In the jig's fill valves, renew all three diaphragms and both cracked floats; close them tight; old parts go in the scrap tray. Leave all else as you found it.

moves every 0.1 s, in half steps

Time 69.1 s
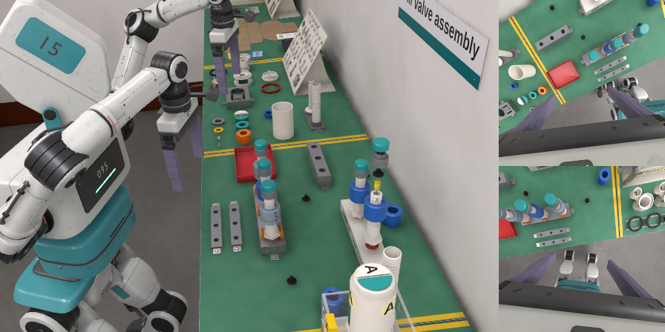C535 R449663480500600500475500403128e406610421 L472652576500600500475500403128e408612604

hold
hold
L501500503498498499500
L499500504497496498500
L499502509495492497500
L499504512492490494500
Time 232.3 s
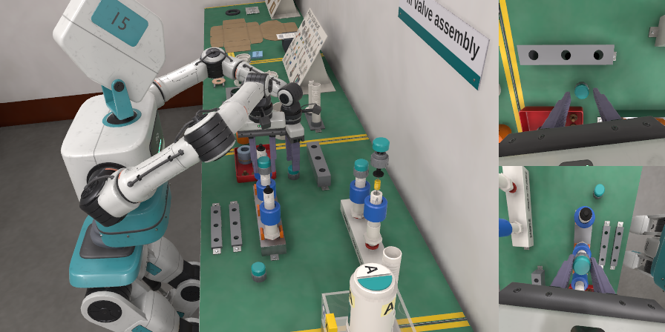C535 R493700528500600500401500511039e468625458 L517737585500600500521500402056e457656627

R500504500500608500500
R500504500500608500500e479472512
R500504500500606500500
R500504500500606500500
R500504500500608500500
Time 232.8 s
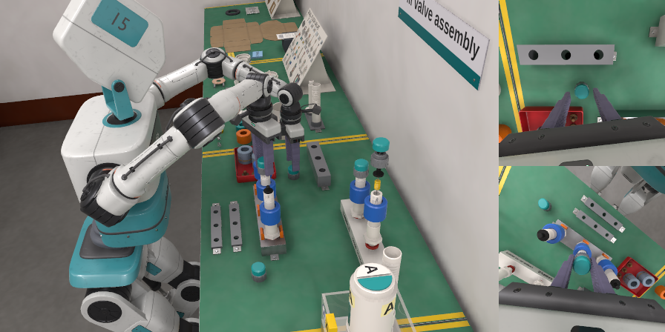C535 R493700528500600500457500590039e463619461 L517737585500600500521500402056e457656627

R500504500500608500500e476470520
R500504500500608500500
R500504500500608500500
R500504500500608500500
R500504500500606500500
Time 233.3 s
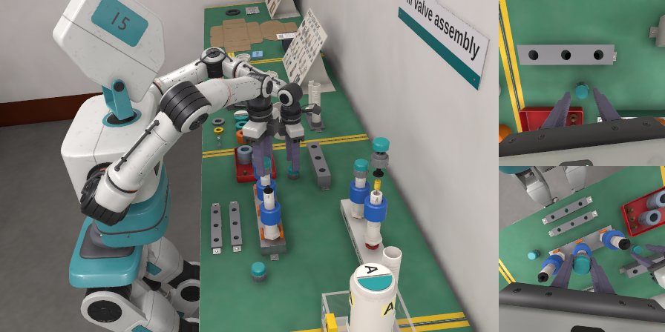C535 R493700528500600500556500583039e456611467 L517737585500600500521500402056e457656627

R500504500500606500500e485490514
R500504500500600500511e498500503
R502504501500562500500
R500504500500522500500
hold
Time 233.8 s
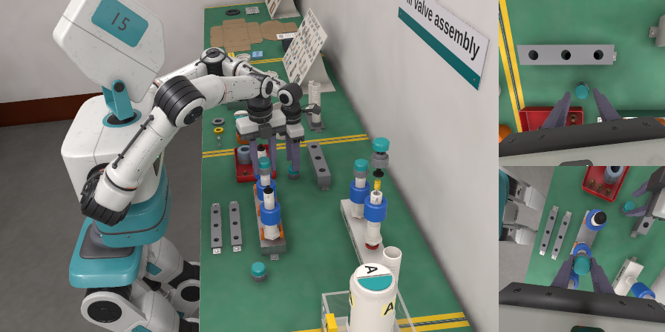C535 R493700528500600500596500529039e454610469 L517737585500600500521500402056e457656627

hold
hold
R500500500500492500500
R500500500500456500500
R502500501500418500500
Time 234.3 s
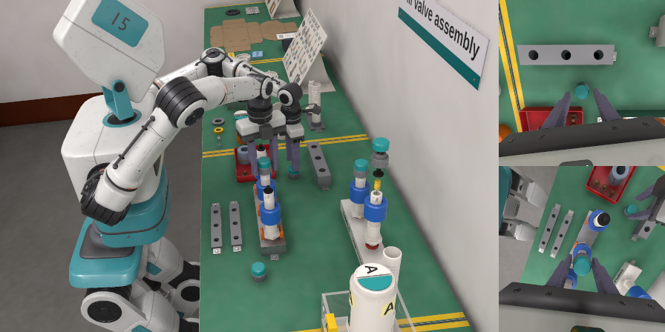C535 R493701528500600500590500543050e455611468 L517737585500600500521500402056e457656627

R502500501500402500500
R500500500500400500500
R500500500501400498500
R500500500500400500500
R500500500500400500500
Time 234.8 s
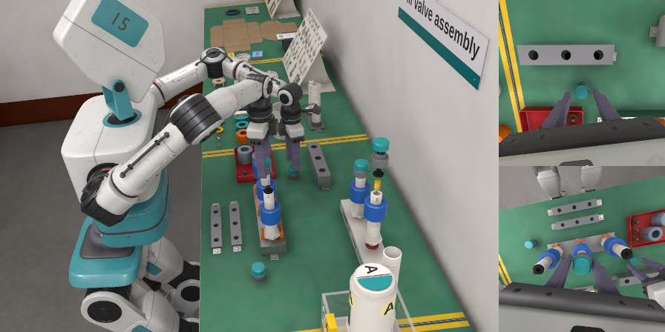C535 R493701528500600500517500599050e462618462 L517737585500600500521500402056e457656627

R500500500500398500500
R498500499500398500500e515520489
R500500500500400500500
R500500500500400500500
R500500500500400500500
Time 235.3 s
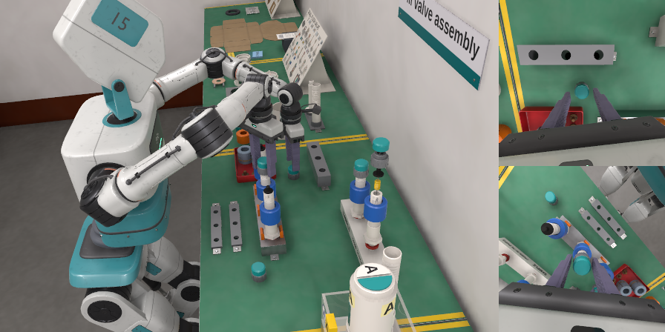C535 R493701528500600500428500569050e467625458 L517737585500600500521500402056e457656627

R500500500500400500500
R500500500500398500500e511520495
R500500500500398500500
R499500502500400500500
R500500500500400500500
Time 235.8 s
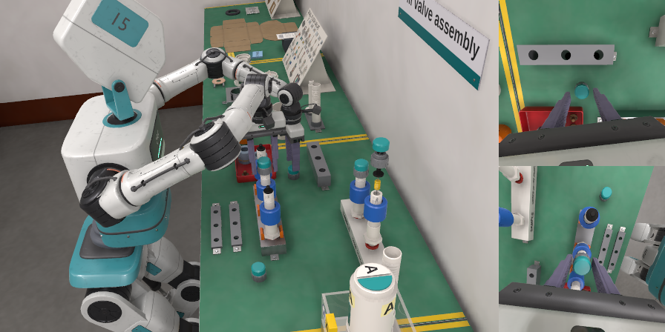C535 R493701528500600500402500479050e471632457 L517737585500600500521500402056e457656627

R500500500500398500500
R500500500500398500500e508516498
R500500500500400500500
R500500500498400499500
R500500500498400499500
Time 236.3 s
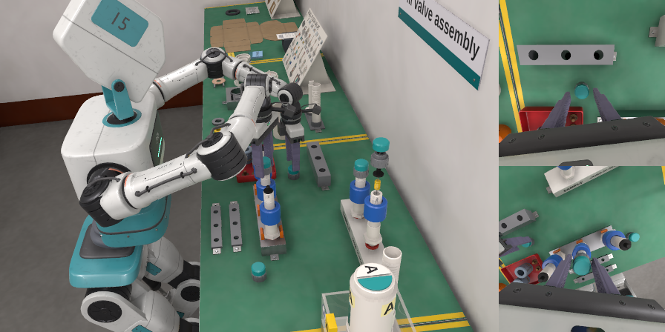C535 R493700528500600500454500411050e474637456 L517737585500600500521500402056e457656627

R500500500500398500500
R500500500500406500500
R500500500500442500500
hold
hold
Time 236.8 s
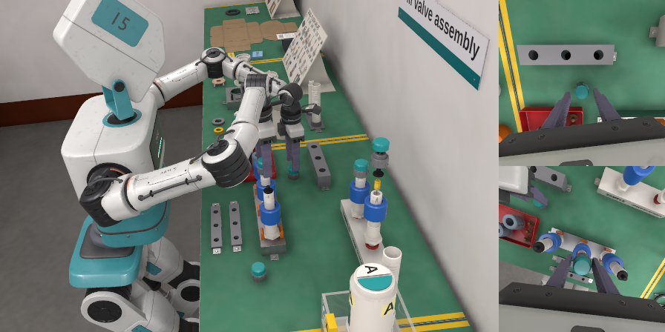C535 R493700528500600501527501404050e475641456 L517737585500600500521500402056e457656627

R500500500498500499484
Re496490502
hold
hold
hold
hold
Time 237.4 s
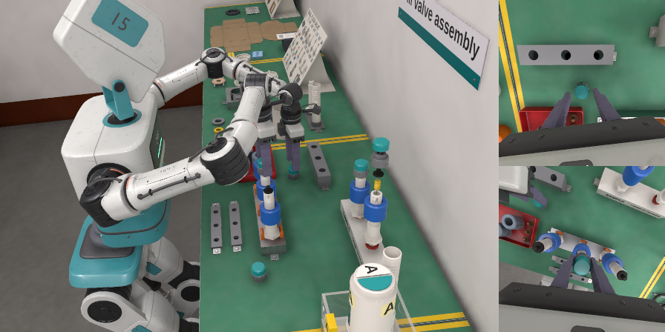C535 R493700528501600500527500404039e475640456 L517737585500600500521500402056e457656627

R500500500502500501493
R500500500502500501504
hold
hold
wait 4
R499500502500544500500
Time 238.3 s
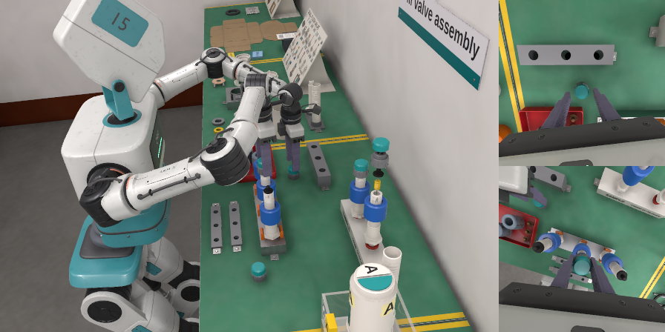C535 R494700528501600500522500402039e475640456 L517737585500600500521500402056e457656627

R500500500500588500500
R500500500502600501500
R500500500502600501500
R500500500502602501500e492478502
R500500500500602500500
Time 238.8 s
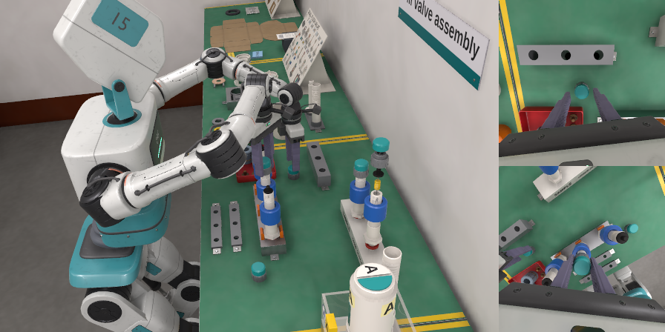C535 R493701528500600500432500427039e473636456 L517737585500600500521500402056e457656627

R500500500500600500500
R500500500500600500500
R500500500501602498500e489476502
R500500500501602498500
R500500500500602500500
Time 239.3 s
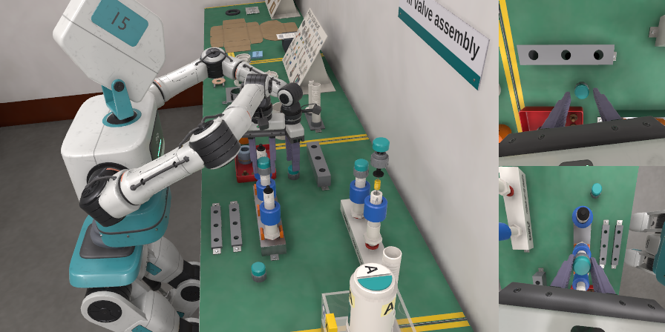C535 R493701528500600500401500515039e470630457 L517737585500600500521500402056e457656627

R502500501500600500500e485474507
R502500501501600498500
R500500500501602498500
R500500500500602500500
R500500500500600500500
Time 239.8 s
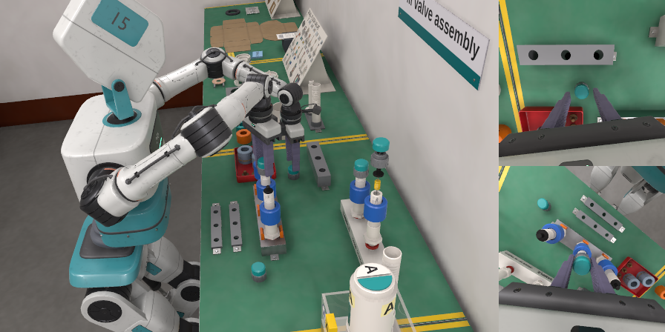C535 R493701528500600500457500590039e467624459 L517737585500600500521500402056e457656627

R500500500500600500500e478470514
R500500500500602500500
R500500500500602500500
R500500500500600500500
R500500500500600500500
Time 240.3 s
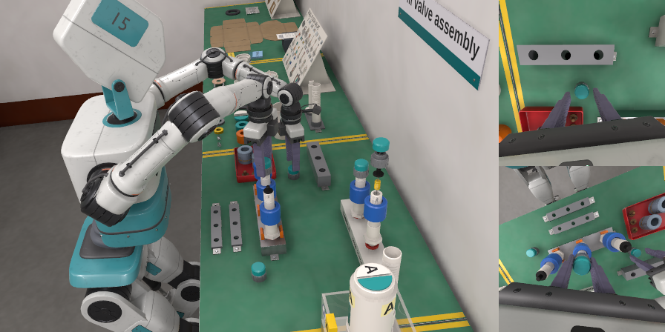C535 R493701528500600500550500587039e461616463 L517737585500600500521500402056e457656627

R500500500500602500500
R500500500500602500500
R500500500500594500511
R500500500500558500500
hold
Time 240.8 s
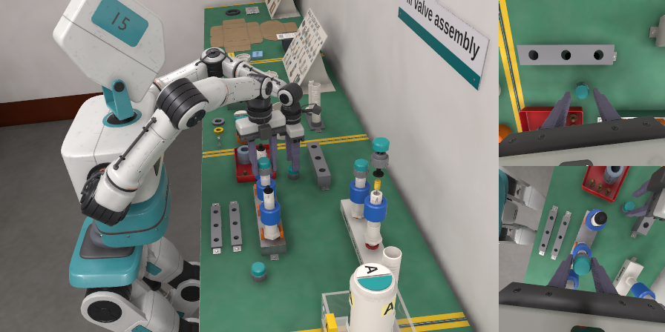C535 R493701528500600500595500530045e456611467 L517737585500600500521500402056e457656627

hold
R500500500500492500500
R500500500500456500500e508506496
R500502500500418500500
R500500500500402500500
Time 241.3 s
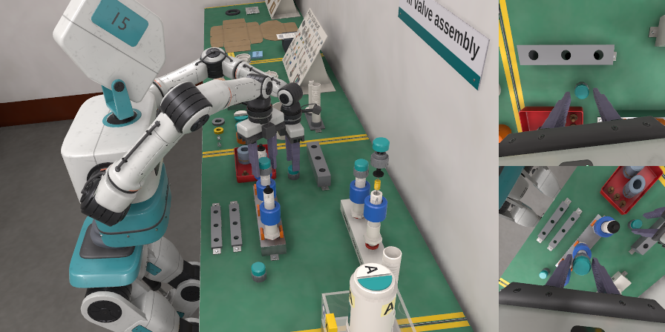C535 R493701528500600500575500566050e457612466 L517737585500600500521500402056e457656627

R501500498500400500500
R500500500500400500500
R500500500500398500500
R500500500500398500500
R500500500500400500500
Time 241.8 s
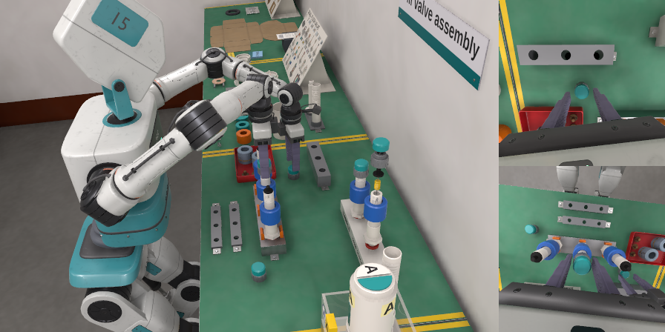C535 R493701528500600500487500599050e464620460 L517737585500600500521500402056e457656627

R500500500500400500500e513520492
R500500500500400500500
R500500500500400500500
R500500500500398500500
R500502500500398500500
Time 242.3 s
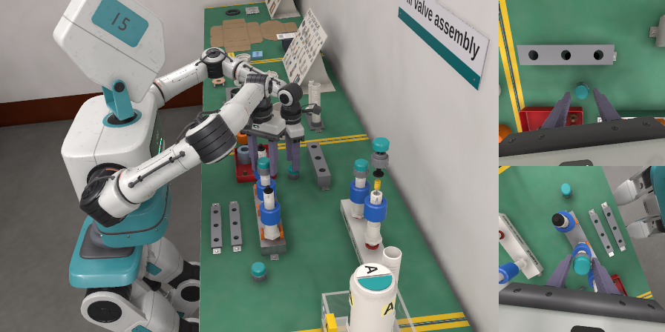C535 R493701528500600500411500545050e469627458 L517737585500600500521500402056e457656627

R500502500500400500500e512520494
R500500500500400500500
R500500500500398500500
R500500500500398500500
R500500500500400500500
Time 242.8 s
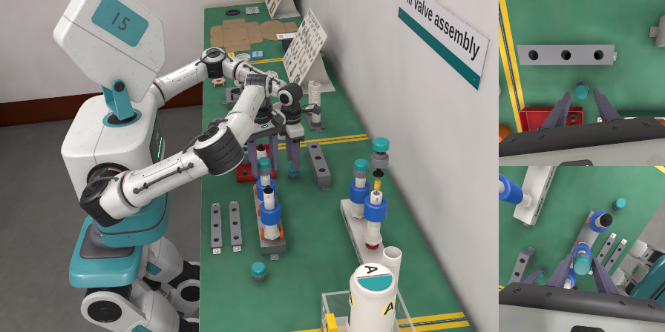C535 R494701528500600500413500451050e472634456 L517737585500600500521500402056e457656627

R500500500500400500500e507516497
R500500500500400500500
R500500500500398500500
R500502500500398500500
R500500500500400500500
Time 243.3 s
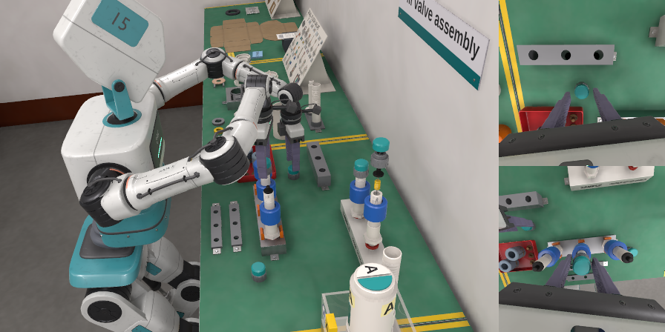C535 R493701528500600501491501400050e474639456 L517737585500600500521500402056e457656627

R500500500498406499500e503510502
R500500500498442499500
hold
R500500500500498500500
R500500500500500500484
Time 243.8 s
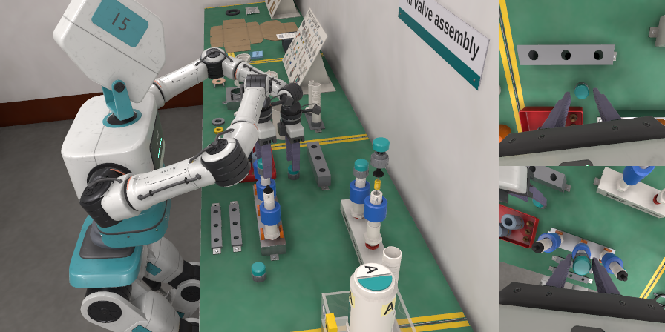C535 R493701528500600500527500404050e475641456 L517737585500600500521500402056e457656627

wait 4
R500500500500500500492
hold
hold
R500500500500544500500
R500500500500588500500
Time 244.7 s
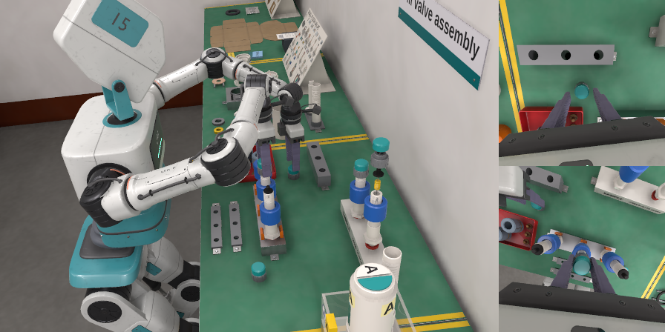C535 R493701528500600500513500401039e475640456 L517737585500600500521500402056e457656627

R500502500500600500500
R500500500502600501500e493478500
R500500500502600501500
R500502500500602500500
R499502502500602500500
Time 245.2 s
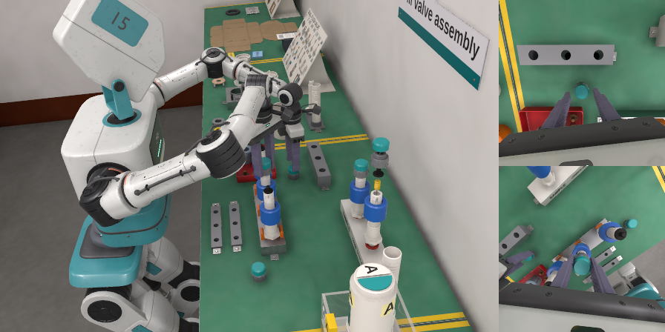C535 R493701528500600500425500433039e473635456 L517737585500600500521500402056e457656627

R500500500500600500500
R500500500500600500500e487476501
R500502500501602498500
R500502500501602498500
R502500501500602500500
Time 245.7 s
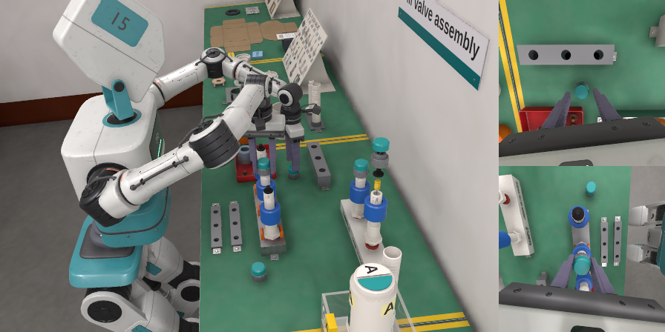C535 R493701528500600500403500524039e470629457 L517737585500600500521500402056e457656627

R502502501500600500500e485474507
R500502500501600498500
R500502500501602498500
R500500500500602500500
R502502501500600500500
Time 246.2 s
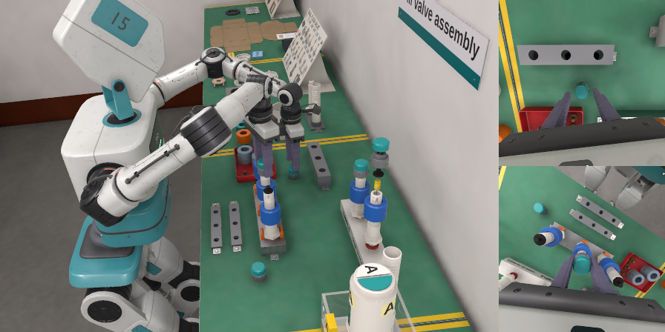C535 R493701528500600500466500594039e466623459 L517737585500600500521500402056e457656627

R500502500500600500500e478472514
R500502500500602500500
R500502500498602499500
R500502500500600500500
R501502498500600500500
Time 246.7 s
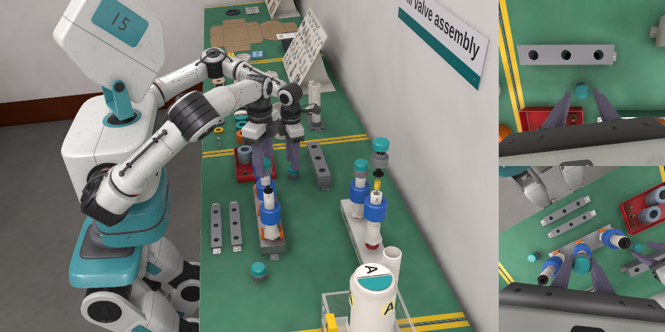C535 R493701528500600500558500581039e460616463 L517737585500600500521500402056e457656627

R500502500500602500500
R500502500500594500511
R500500500500558500500
hold
hold
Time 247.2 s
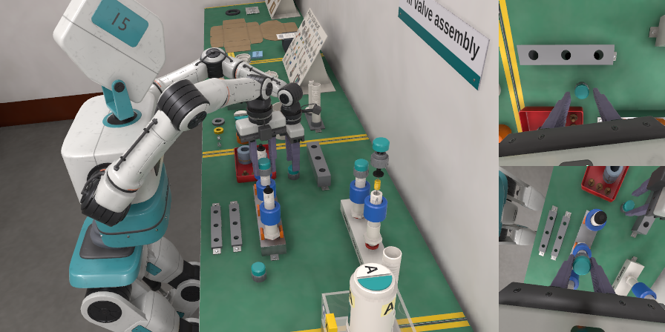C535 R493701528500600501596500529043e456611467 L517737585500600500521500402056e457656627

hold
hold
R500500500500494500500
R500500500500458500500e508506496
R500500500500418500500
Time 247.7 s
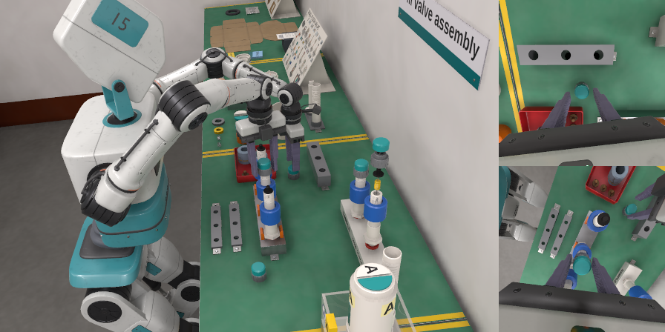C535 R493701528500600500591500542050e457612466 L517737585500600500521500402056e457656627

R500500500500402500500
R503500499500400500500
R501500498498398499500
R500502500500398500500
R499502502500400500500
